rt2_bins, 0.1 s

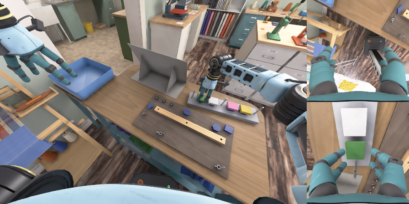R 606 -250 84, 0 -1 -100, -97 24 -1, 57, tips 18 -36 131, 19 37 131, -19 37 131, -19 -36 131. L 363 360 363, 0 0 -100, 0 -100 0, 112, tips 19 66 131, 19 -66 131, -19 -66 131, -19 66 131. Base. Camera 129 9 572, 62 7 -78, 11 -99 0

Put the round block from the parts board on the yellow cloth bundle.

0 116 138 129 129 128 128 144 128 130 128 128 126 128 128 127 128 128 130 128 128 128 128 128 128 128 0 128 128 128 128 128 128 128 128 128 128 128 128 128 128 128
